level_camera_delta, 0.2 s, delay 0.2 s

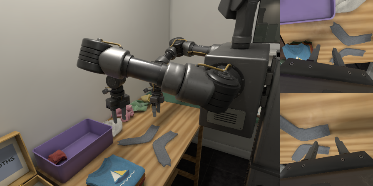R 82 550 1030, -2 100 -5, 44 5 89, 55. L -121 459 808, 0 100 0, 77 0 63, 40. Base. Camera 662, -2 37 93, 100 4 0

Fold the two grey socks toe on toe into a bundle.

R500500500500500500494 L500500500 B500500500
